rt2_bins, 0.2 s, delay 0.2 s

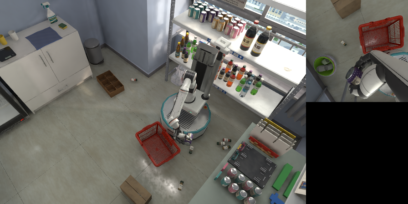R 529 269 641, -29 84 -45, 18 -41 -89, 59, tips 21 26 177, 34 106 178, 9 107 178, -14 60 80, -31 59 72. Base. Camera 1361 463 2333, -48 -34 -81, -59 81 1

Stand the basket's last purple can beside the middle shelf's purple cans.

0 117 148 157 148 118 139 171 128 128 128 128 128 128 128 128 128 128 128 128 128 128 128 128 128 128
